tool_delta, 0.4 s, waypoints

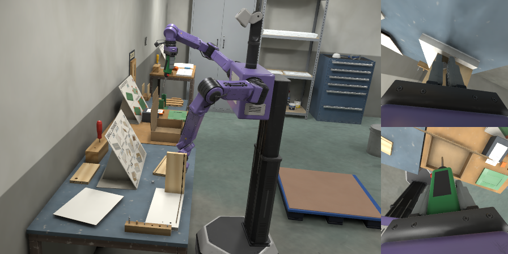R -102 412 2292, 1 100 -1, -45 1 89, 46. L -32 835 1547, -27 70 -66, 95 30 -7, 13. Base. Camera 878, 2 33 94, 100 -7 0

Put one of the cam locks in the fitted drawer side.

R500500499500500500490 L496500503500500500487
